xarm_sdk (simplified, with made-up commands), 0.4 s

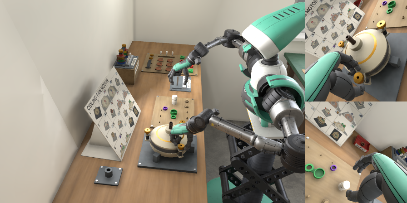R 442 -209 151, 0 1 -100, 100 1 0, 51, tips 15 14 124, 23 80 125, 6 80 125, -10 40 66, -22 39 60. L 411 276 106, -1 2 -100, -77 63 2, 34, tips 15 -22 124, 24 -72 126, 6 -72 125, -10 -41 66, -21 -39 60. Base. Camera 455 1283 926, 7 -85 -52, -99 -10 3
right.set_servo_cartesian([441.8, -208.6, 150.7, 179.9, -0.4, 90.4])
right.set_gripper_position(456)
right.move_thumb(14.8, 13.6, 124.4)
right.move_index(23.3, 80.0, 125.5)
right.move_middle(6.4, 80.0, 125.3)
right.move_ring(-9.9, 39.8, 66.1)
right.move_little(-21.7, 39.1, 59.5)
left.set_servo_cartesian([411.1, 275.9, 106.0, 179.1, 0.6, -129.3])
left.set_gripper_position(304)
left.move_thumb(15.1, -22.3, 124.1)
left.move_index(24.0, -71.8, 125.7)
left.move_middle(6.5, -71.7, 125.4)
left.move_ring(-9.9, -40.7, 65.7)
left.move_little(-21.1, -39.5, 59.6)
base.move(0.0, 0.0, 0.0)

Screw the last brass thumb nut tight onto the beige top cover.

right.set_servo_cartesian([442.3, -208.6, 150.6, 179.9, -0.4, 90.4])
right.set_gripper_position(454)
right.move_thumb(14.8, 14.1, 124.4)
right.move_index(23.3, 79.6, 125.5)
right.move_middle(6.3, 79.3, 125.4)
right.move_ring(-9.9, 39.8, 65.8)
right.move_little(-21.6, 39.1, 59.1)
left.set_servo_cartesian([411.9, 274.2, 106.9, 179.8, 0.7, -84.8])
left.set_gripper_position(305)
left.move_thumb(15.2, -22.2, 124.1)
left.move_middle(6.5, -71.8, 124.8)
left.move_ring(-9.9, -40.9, 65.0)
left.move_little(-20.8, -39.5, 59.7)
base.move(0.0, -0.1, 0.0)
